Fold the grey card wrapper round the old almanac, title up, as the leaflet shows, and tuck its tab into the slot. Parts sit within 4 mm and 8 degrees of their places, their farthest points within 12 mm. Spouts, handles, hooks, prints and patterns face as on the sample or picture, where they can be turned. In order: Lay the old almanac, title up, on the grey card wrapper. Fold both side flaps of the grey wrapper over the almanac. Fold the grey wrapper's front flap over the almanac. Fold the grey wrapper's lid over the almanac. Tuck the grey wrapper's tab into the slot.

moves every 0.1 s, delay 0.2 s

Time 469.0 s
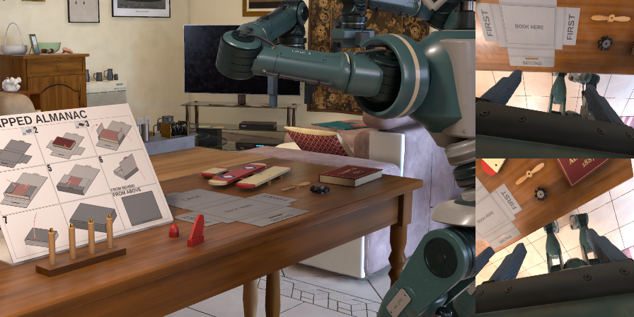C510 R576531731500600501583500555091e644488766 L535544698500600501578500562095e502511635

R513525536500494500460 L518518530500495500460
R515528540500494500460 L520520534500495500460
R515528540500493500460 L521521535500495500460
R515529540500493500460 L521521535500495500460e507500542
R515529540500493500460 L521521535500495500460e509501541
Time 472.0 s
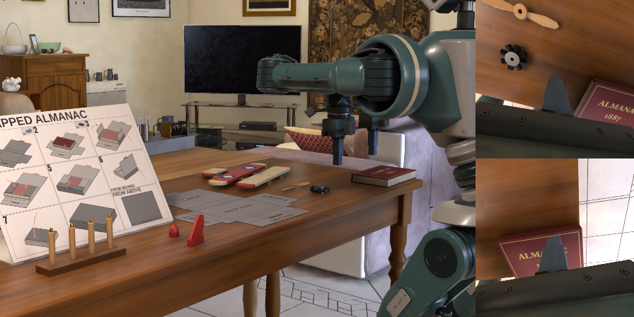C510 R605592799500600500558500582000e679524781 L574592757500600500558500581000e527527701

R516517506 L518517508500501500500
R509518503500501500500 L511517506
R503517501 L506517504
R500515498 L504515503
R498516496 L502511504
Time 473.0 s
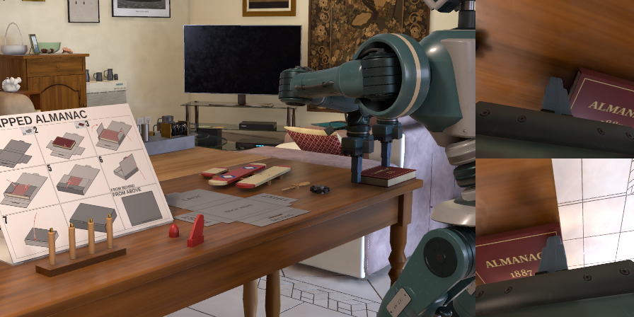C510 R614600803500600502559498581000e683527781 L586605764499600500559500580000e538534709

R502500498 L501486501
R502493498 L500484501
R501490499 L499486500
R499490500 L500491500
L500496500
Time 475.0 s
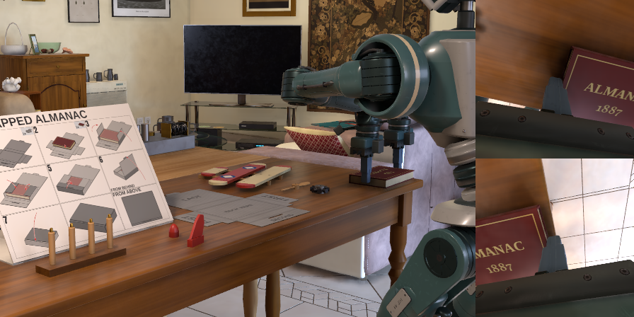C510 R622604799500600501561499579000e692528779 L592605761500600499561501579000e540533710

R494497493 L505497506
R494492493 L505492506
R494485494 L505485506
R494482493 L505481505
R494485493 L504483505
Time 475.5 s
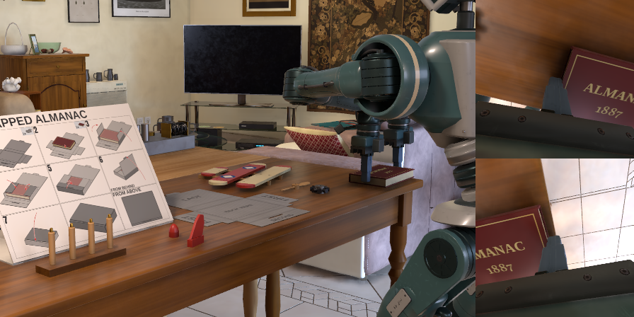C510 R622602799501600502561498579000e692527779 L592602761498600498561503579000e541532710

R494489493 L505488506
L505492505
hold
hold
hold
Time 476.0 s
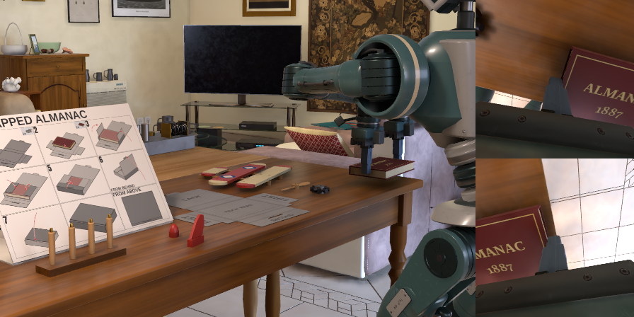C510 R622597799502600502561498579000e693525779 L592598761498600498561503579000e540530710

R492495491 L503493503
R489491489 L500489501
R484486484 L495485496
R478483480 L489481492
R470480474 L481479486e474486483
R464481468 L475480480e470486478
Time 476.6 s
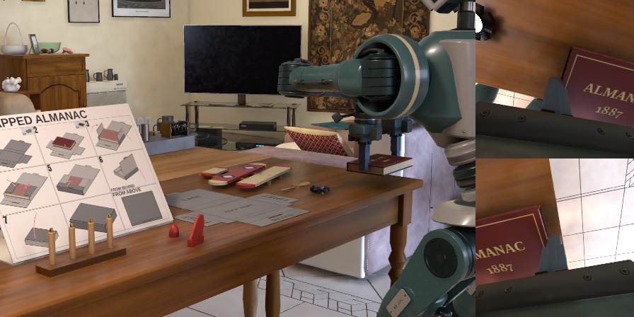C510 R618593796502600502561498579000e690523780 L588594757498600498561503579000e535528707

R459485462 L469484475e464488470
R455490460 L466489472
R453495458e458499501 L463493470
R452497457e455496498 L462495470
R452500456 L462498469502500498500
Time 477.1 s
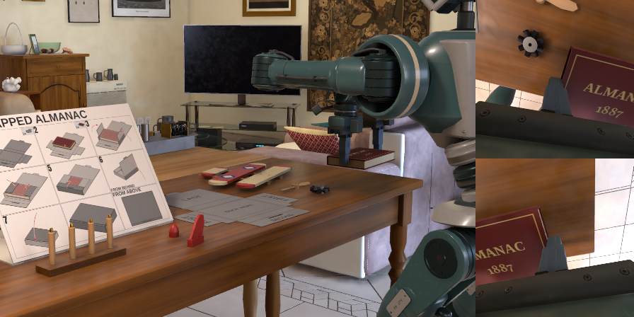C510 R599587780502600502561497579000e673521781 L570588742498600498561503579000e517522691

R452501457 L462500469
R452500457 L462499469
R453502456 L463501469
R453502457 L463501470e485498448
R453502458 L463502470e490497448
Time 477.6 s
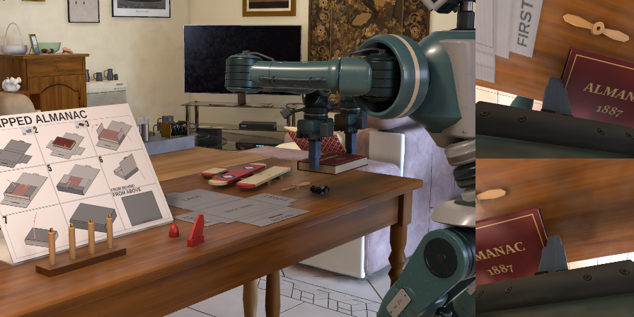C510 R577588761502600502561497579000e649522777 L548589723499600498561502579000e503523665

R455503459 L465503472
R457505459 L466504473
R459505461 L468504474
R461505463 L470505476
R465505466 L475505480
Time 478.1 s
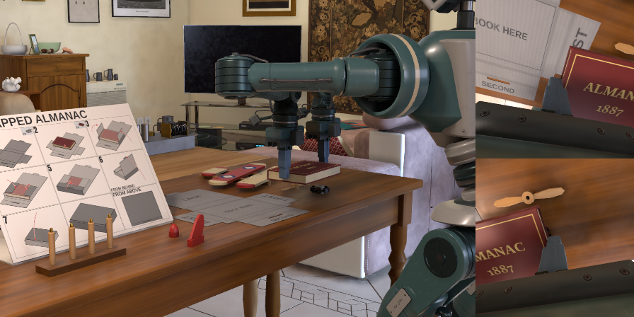C510 R556591744502600501561497579000e627525765 L527592706499600498561502579000e500523638

R471504471 L480504485502500498500
R478502477 L487502491
R484501482 L493500496
R490500486 L499499501
hold
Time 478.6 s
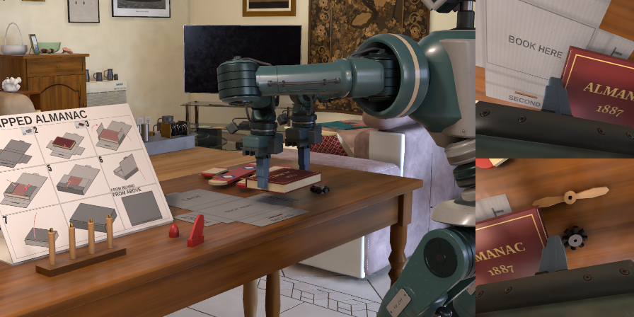C510 R545594735502600501561497579000e616528754 L516595696499600498560502580000e502524625

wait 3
B499501500
B499503499
B499505499
B499506499
B499507499
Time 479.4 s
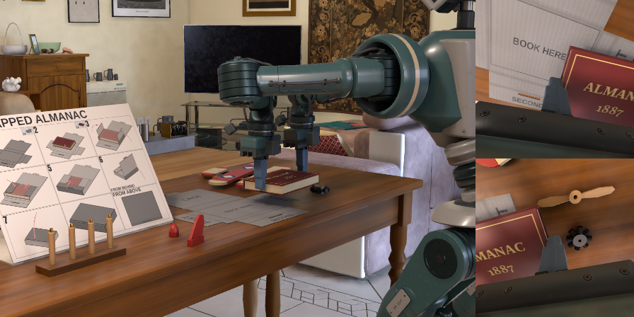C510 R544594734502600501561498579000e615528753 L515595695499600498560502580000e502524624

B499508498
B498509498
B498510498
B498510498
B498510498
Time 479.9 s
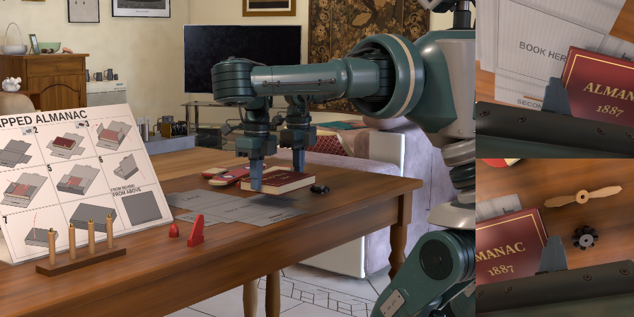C510 R541594731502600501562498579000e612528750 L512595693499600498561502579000e498524621

B498510498
B498510498
B498509498
B498508499
B499507499
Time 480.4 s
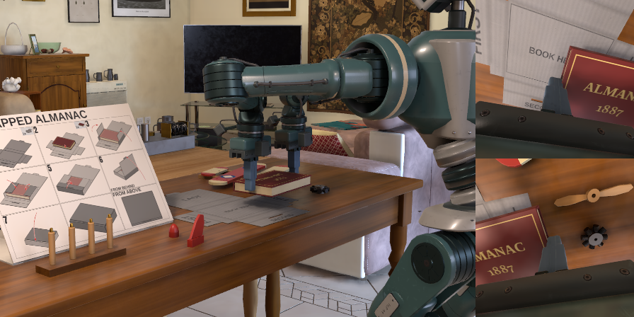C510 R538594728502600501562498578000e609528746 L508595690499600498561502579000e494524619

B499505499
B499504499
hold
B500502500
B499505499
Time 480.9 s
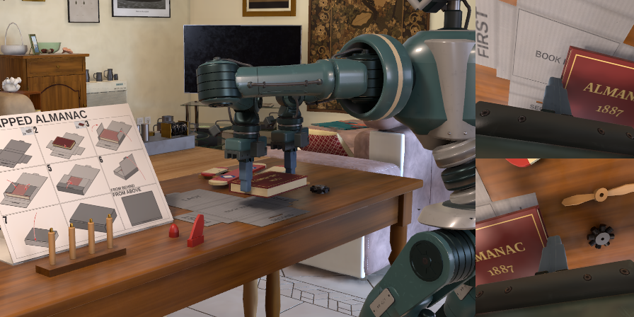C510 R536594726502600502563498578000e607528744 L506595688499600498562502579000e492524617

B498512498
B496519496
B495526495
B494530494
B494533494
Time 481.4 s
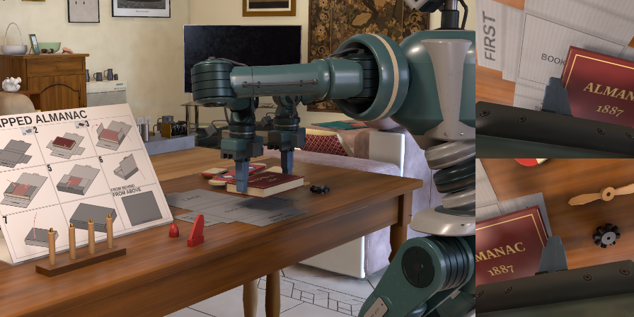C510 R532594723502600501563498577000e602528740 L502595685499600498562502578000e486524614

B494532494
B495529494
B495525495
B496518496
B498511498
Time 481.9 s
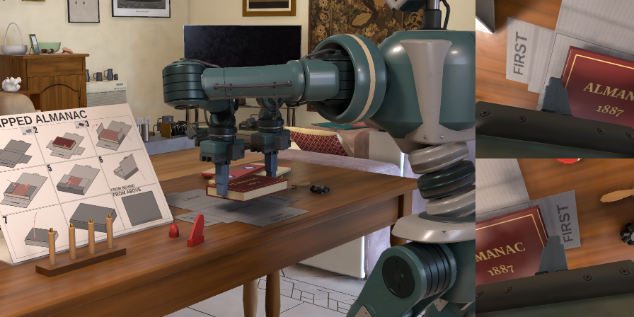C510 R521594714502600502565497576000e592528729 L490595677499600498564502577000e473524606

hold
hold
hold
hold
hold
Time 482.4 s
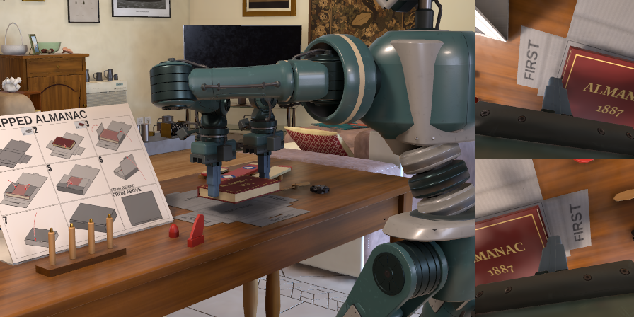C510 R518594712502600501565498576000e590528727 L487595675499600498564502577000e471524604

R495500492 L504500505
R495503492 L504503505
R494508491 L503507505
R493510492 L502509506
R494509492 L503508506
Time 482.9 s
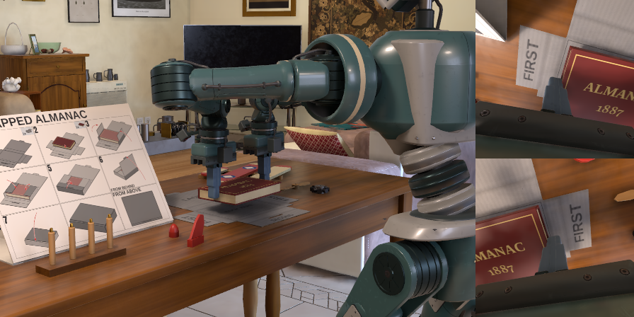C510 R518597712502600501565498576000e590529727 L487597675499600498564502577000e471525605

R495506491 L504505505
L504501505
R495499492 L504499506
hold
hold
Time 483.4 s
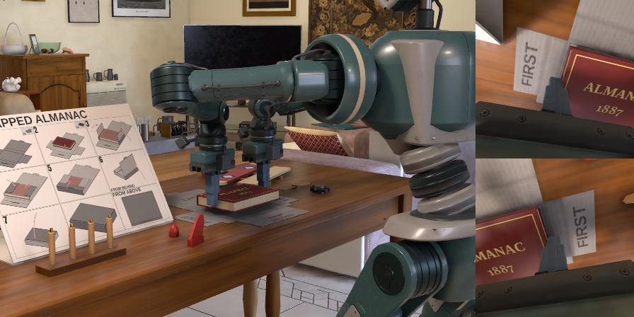C510 R518600712502600501565498576000e589531726 L486600675499600498564502577000e470526605

R496499491 L505499505502502499500
R496501491 L505501505
R497504491498500502500 L505503506502502498500
R497505491498501502500 L504504506502502498500
R497505491 L504504506
R497503492 L504503505
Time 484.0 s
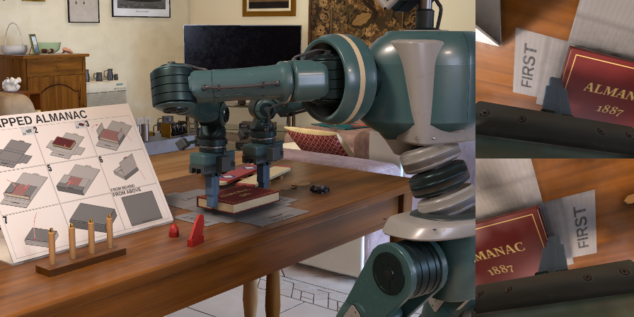C510 R518602712502600501566498575000e589532726 L486602675499600498566502575000e470526606

R498501494 L503501503
R500499498 L500499500
R505498504 L495498494502501499500
R511498511 L490498487
R518499519 L485499479
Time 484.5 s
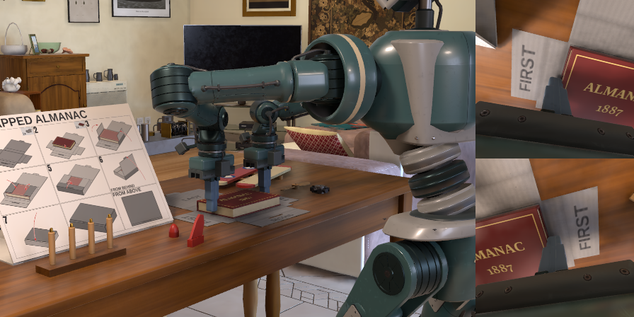C510 R519603711501600500566499575000e591533728 L485604675500600499566501575000e471526604

R522500523 L481500475500499500500
R525501525500499500500 L479502473
R524503524 L480503473500499500500
R519505520 L484505479
R513507514 L489507486500499500500
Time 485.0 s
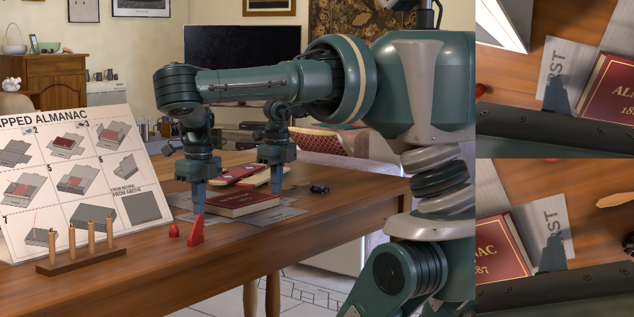C510 R529603722500600500565500576000e603532738 L476604662500600500566500575000e475525590

R507508507 L494508492
R502508502 L498507497
R500506500 L500505500
R500504500 L500504500
hold
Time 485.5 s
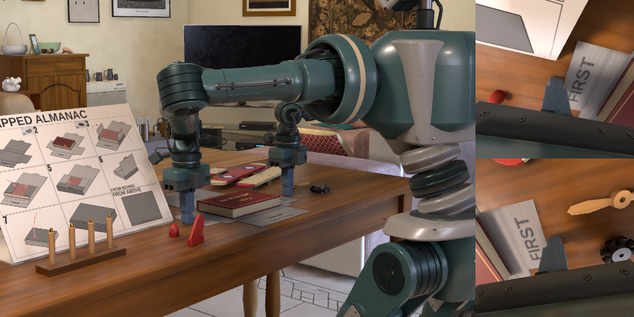C510 R534607727500600500565500576000e606533740 L472607657500600500565500576000e476525587

hold
R499503499 L500502501
R498502497 L501502503
R496502496 L502502504
R495502494 L503502506
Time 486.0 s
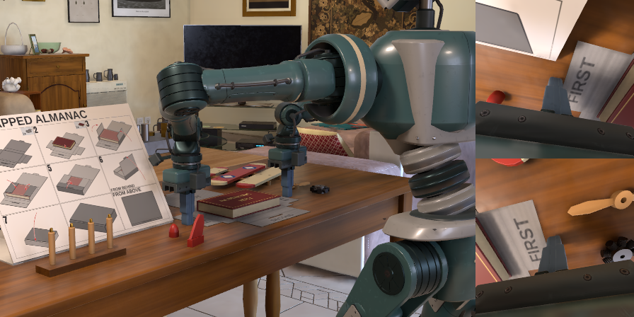C510 R534607727500600501565500576000e606533740 L472607657499600500565501576000e476525587

R495502494 L504503506
R496502495 L503503505
hold
L503503504
hold
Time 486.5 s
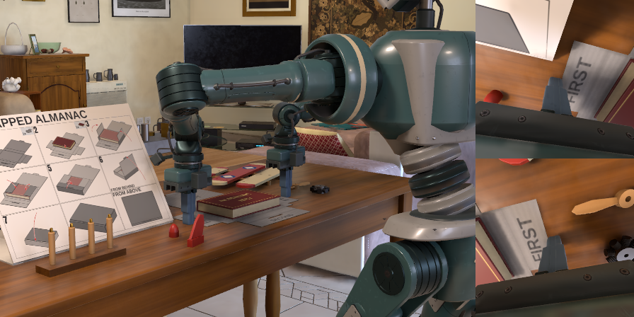C510 R533607726500600501566499575000e604533739 L473607658499600499565501576000e475525589

hold
R497502496 L503502504
R497501496 L503501504
R497500496 L502500503
R496499495 L502499503
R496497495 L502497503
R496495495 L502495504
R497493495 L503494504
R496492495 L504492504
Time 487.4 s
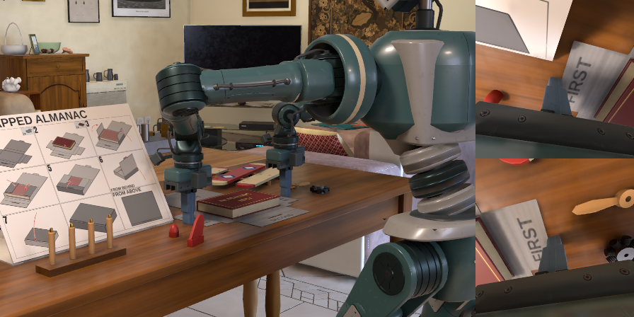C510 R533606726501600501566498575000e604533739 L473607658499600499565501576000e475525588

R495490494 L504490505
R495489494 L505489506
R495491493 L505491506
R495494493 L505494506
R495496494 L504497505
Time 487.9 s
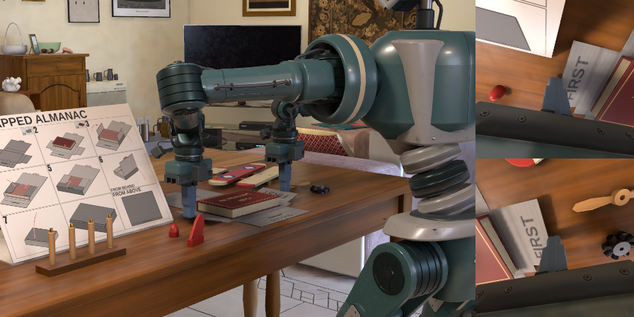C510 R532602725501600501566498575000e604530739 L473602659499600499565502576000e476525588

hold
hold
R497501496
R498502497
R500504499 L499503500
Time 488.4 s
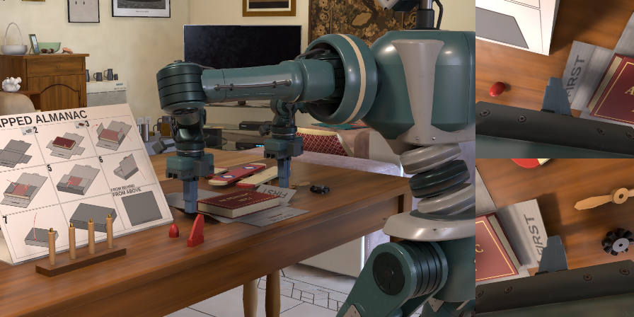C510 R531600725501600501566499575000e603530739 L474601659499600499565501576000e475525588

R503506503 L497506496
R505511504 L495511494
R505514505 L495514494
R502512502 L498512498
R498507499 L501508502
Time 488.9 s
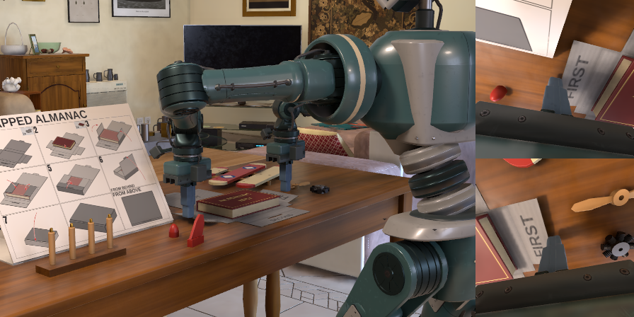C510 R533604726500600500565500576000e605532740 L472605657500600500565500576000e476525587

R496503496499500501500 L503503504501500498500
R496499495497500503500 L504499504503500497500
R496495495492500506500 L504494505507500494500
R495492494488500510500 L505491506511500490500
R494490492486500512500 L506490507514500488500
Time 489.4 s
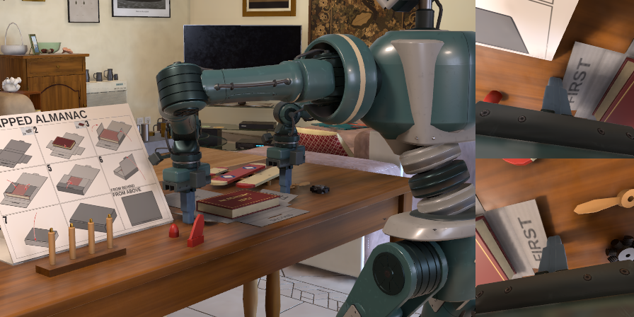C510 R532605725496600495565506575000e607534740 L473606659504600504565494576000e476525586

R493490491486500512500 L507491508515500488500
R490494488486500512500 L510494511514500488500
R488497485486500512500 L512496514514500488500
R488500484489500510500 L513500515511500491500
R488501486493500507500 L511501513507499494500
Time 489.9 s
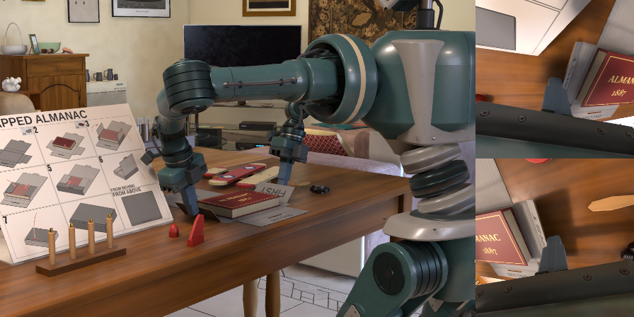C510 R528601721475592471561538570000e616540744 L477602663526592528560462570000e480523580

R491504490498500502500 L509504510502500498500
R495507495502500498500 L505507506498500502500
R499508498507500493500 L502509502493500506500
R501508500511500490500 L500508499489500510500
R501507501513499489500 L499507498487501512500
